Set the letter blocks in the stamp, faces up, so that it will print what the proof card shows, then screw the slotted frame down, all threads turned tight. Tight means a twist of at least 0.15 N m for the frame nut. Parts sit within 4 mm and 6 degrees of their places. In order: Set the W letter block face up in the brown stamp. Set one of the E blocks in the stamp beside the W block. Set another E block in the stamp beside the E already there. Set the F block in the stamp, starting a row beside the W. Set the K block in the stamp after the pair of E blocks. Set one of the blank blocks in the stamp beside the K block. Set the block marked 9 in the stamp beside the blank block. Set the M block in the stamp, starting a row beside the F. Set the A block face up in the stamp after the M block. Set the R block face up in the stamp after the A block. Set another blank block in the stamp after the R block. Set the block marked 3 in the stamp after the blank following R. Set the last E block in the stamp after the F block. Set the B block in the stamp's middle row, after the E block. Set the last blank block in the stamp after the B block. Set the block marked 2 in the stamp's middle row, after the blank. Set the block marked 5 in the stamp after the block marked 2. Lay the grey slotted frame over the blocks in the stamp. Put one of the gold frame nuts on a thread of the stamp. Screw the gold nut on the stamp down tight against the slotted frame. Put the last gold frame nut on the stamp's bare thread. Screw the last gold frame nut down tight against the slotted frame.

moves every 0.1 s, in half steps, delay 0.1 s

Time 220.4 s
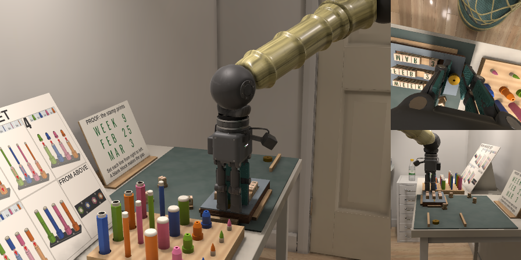C515 R521603477500600500462500408028e616508541

R499500497500530500500
R496500494500554500500e491494495
R495500492500576500500e490494494
R492500493500592500500e487488491
R490500494500600500500e487486491
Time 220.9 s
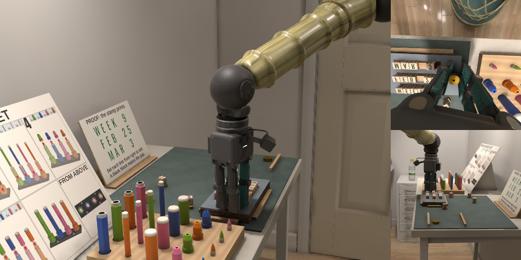C515 R520603476500600500435500424023e614507540

R489500496500604500500e485482488
R488500498500602500500e485480488
R487500501500602500500e485482488
R488500504501604498500e485480488
R489500506501604498500e486478486
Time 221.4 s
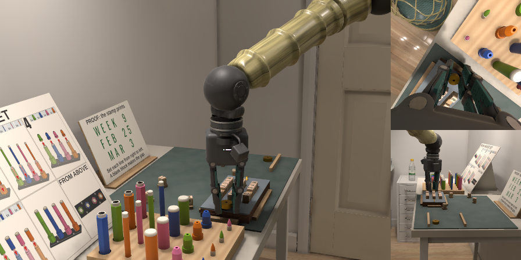C515 R517603475500600500400500510023e610502537

R488500508500606500500e492478488
R489500511500606500500e494478489
R493500512500606500500e494476489
R495500513503606499500e492470486
R499500515503606499500e494472487
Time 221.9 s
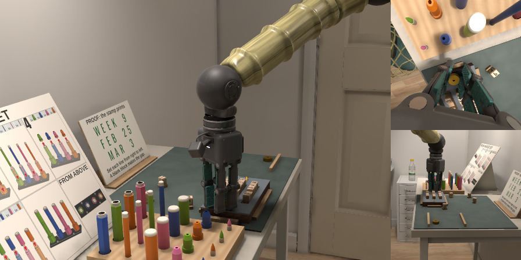C515 R514604477500600499454501589023e608497534

R501500515503606499500e497468486
R501500513500596500500e497468486
R503500508500558500500e499478491
R501500503
R500500500503502499500
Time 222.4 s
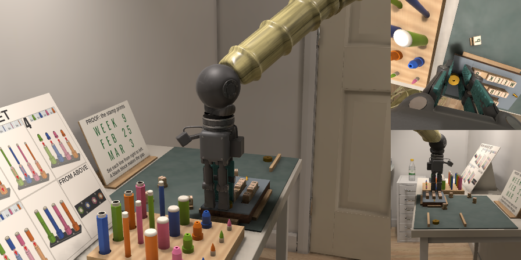C515 R514604480500600499537501593023e607490532

R500500500
hold
R500500500500498500506
R500500500500490500500
R499500497500474500500e502510505
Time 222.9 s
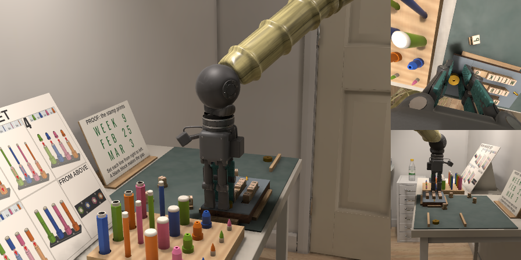C515 R514604480500600500537500593024e607489531

R499500491500438500500e503522510
R499500487500408500500e502528511
R501498487500394500500e504526512
R503500486500394500500e502528511
R505500487499394502500e506528513
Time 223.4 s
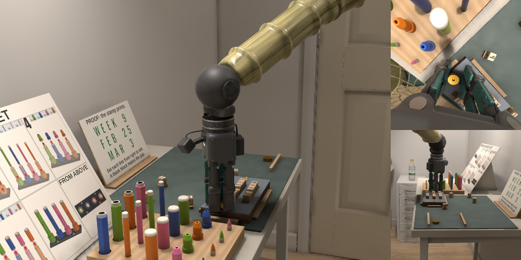C515 R514603478500600500475500597029e608495533

R509500488500392500500e506522511
R510500491500394500500e508522512
R511500494500396500500e510522513
R512500496500396500500e514522514
R513500499500398500500e513520511
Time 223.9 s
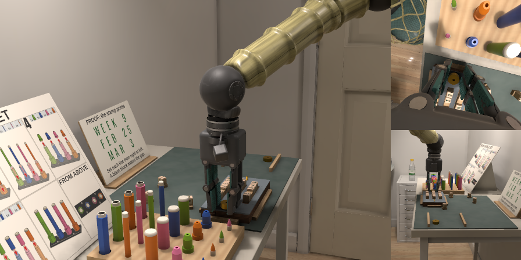C515 R516603475500600500405500530029e609501537

R513500501500400500500e516516513
R512500502499400502500e513516509
R511500504500398500500e516518513
R510500508500398500500e513516509
R507500509500400500500e513514509
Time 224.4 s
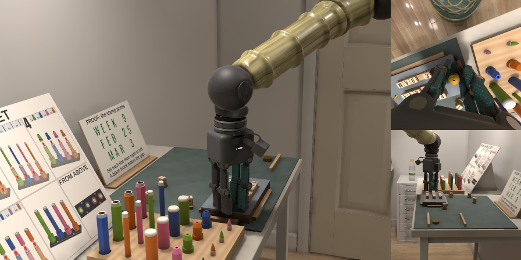C515 R520603476500600500421500439029e614506540

R505500508500414500492e512514509
R503500503500456500500
R500500500500500500500
R500500496500530500500
R496500494500554500500e493492495
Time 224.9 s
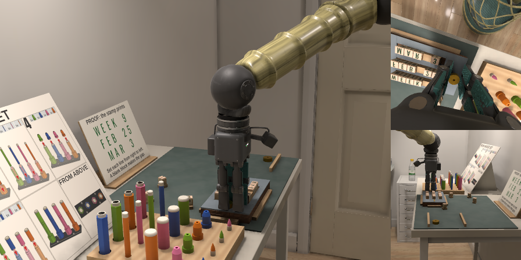C515 R521604477500600500464500407023e616508541

R495500492500578500500e491494495
R490500492500596500500e487488491
R488500493500602500500e485486490
R487500495500602500500e482482486
R488500498500600500500e485482488
